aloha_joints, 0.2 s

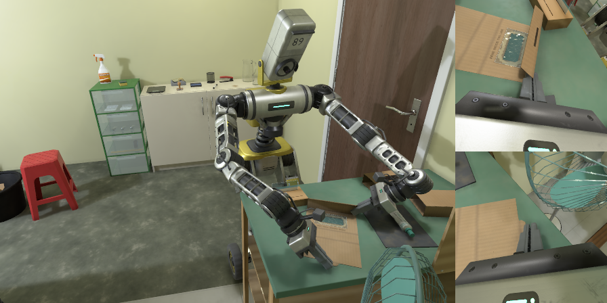R joints 64 15 -42 41 -108 58 -54, 700 -124 18, 47 53 -70, 82 -55 13, 2. L joints 69 10 -48 28 -87 105 -106, 532 87 19, -40 -63 -67, -84 54 0, 1. Torso joints 339. Base. Camera 1185 -507 638, -87 22 -44, 26 96 -4
[1.207, 0.174, -0.832, 0.495, -1.520, 1.827, -1.852, 0.01, 1.115, 0.261, -0.725, 0.717, -1.886, 1.014, -0.934, 0.02, 0.339, 0.000, 0.000, 0.000]

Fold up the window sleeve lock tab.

[1.204, 0.169, -0.834, 0.489, -1.524, 1.812, -1.852, 0.00, 1.127, 0.263, -0.729, 0.736, -1.882, 1.039, -0.912, 0.06, 0.339, 0.000, 0.000, 0.000]
